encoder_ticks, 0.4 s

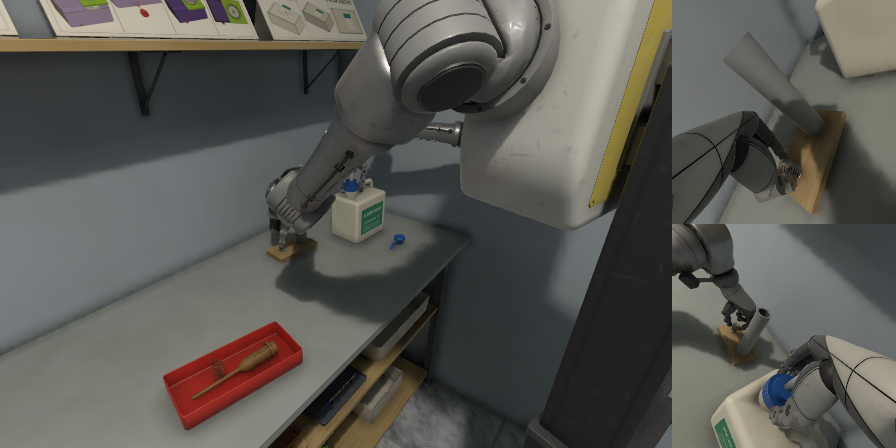R joints 46 33 -43 76 57 -56 -6, 760 -172 203, -1 0 -100, 74 68 0, 42, tips 14 22 134, 26 80 135, 7 80 135, -11 44 69. L joints 46 10 -50 41 25 -36 21, 781 96 52, 4 10 -99, -92 40 0, 10, tips 15 -31 134, 16 -69 135, 7 -47 80, -11 -43 72. Torso joints 916. Base. Camera -183 546 629, 74 -51 -44, -57 -82 0
2567,2420,1558,2915,2698,1415,1985,42,14,22,134,26,80,135,7,80,135,-11,44,69,2571,2157,1475,2520,2328,1642,2287,10,15,-31,134,16,-69,135,7,-47,80,-11,-43,72,916,0,0,2048

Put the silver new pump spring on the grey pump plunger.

2500,2297,1605,2948,2192,1223,2643,27,17,55,123,24,62,131,6,62,130,-11,44,64,2568,2168,1480,2553,2322,1619,2292,0,19,-57,125,22,-42,125,7,-47,77,-11,-43,69,916,0,0,2048
